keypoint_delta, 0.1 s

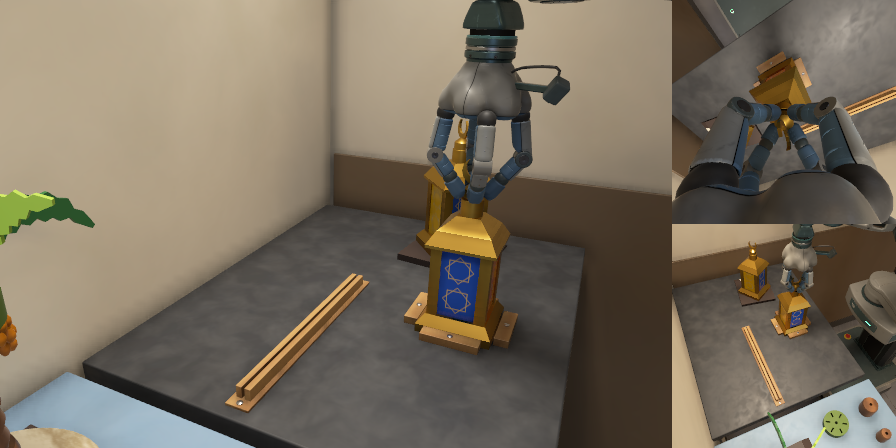R 183 208 672, -1 100 -1, -99 -1 16, 19, tips 0 -19 156, 19 0 156, 0 19 157, -19 0 156. Base. Camera 414, 0 36 93, 100 -1 0

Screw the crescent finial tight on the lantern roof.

R499499500481500491518500507t500510495i485500492m500484491r514500493 B500500500
